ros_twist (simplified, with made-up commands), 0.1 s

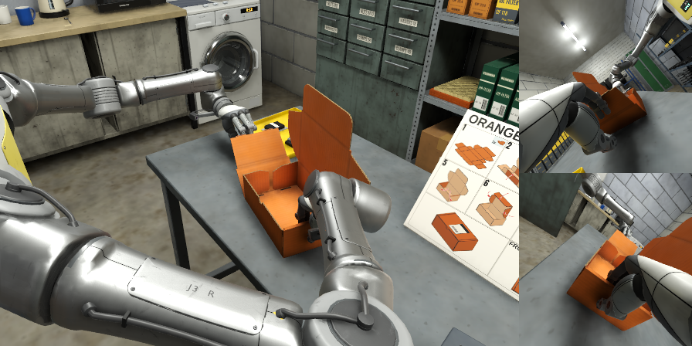R 608 -139 49, 5 22 -97, 15 96 22, 4, tips 17 38 134, 25 58 134, 6 58 134, -11 47 60. L 667 229 79, 0 -71 -70, 0 70 -71, 43, tips 14 -21 134, 25 -81 135, 7 -80 136, -11 -44 71. Base. Camera 155 -675 667, 44 71 -55, 84 -54 -3

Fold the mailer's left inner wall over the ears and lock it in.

right_twist: {linear: {x: 0.000, y: 0.000, z: 0.000}, angular: {x: 0.00, y: 0.00, z: 0.00}}
right_gripper: {position: 0.000}
right_thumb: {thumb_x: 0.000, thumb_y: 0.000, thumb_z: 0.000}
right_index: {index_x: 0.000, index_y: 0.000, index_z: 0.000}
right_middle: {middle_x: 0.000, middle_y: 0.000, middle_z: 0.000}
right_ring: {ring_x: 0.000, ring_y: 0.000, ring_z: 0.000}
left_twist: {linear: {x: -0.010, y: -0.094, z: 0.075}, angular: {x: 0.01, y: 0.02, z: -0.19}}
left_gripper: {position: 0.043}
left_thumb: {thumb_x: 0.000, thumb_y: 0.000, thumb_z: 0.000}
left_index: {index_x: 0.000, index_y: 0.000, index_z: 0.000}
left_middle: {middle_x: 0.000, middle_y: 0.000, middle_z: 0.000}
left_ring: {ring_x: 0.000, ring_y: 0.000, ring_z: 0.000}
cmd_vel: {linear: {x: 0.000, y: 0.000}, angular: {z: 0.00}}
